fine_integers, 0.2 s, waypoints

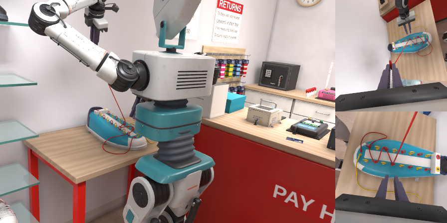R 475 -132 888, 11 33 -94, 98 10 15, 20. L 449 146 1278, 51 -22 -83, -86 -9 -50, 7. Base. Camera -769 788 1357, 70 -67 -26, -67 -74 10
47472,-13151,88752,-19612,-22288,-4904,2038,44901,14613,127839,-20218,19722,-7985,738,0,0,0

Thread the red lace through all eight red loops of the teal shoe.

47424,-13132,88800,-19598,-22300,-4898,2038,44719,17211,132030,-19873,19432,-8251,38,1,2,1
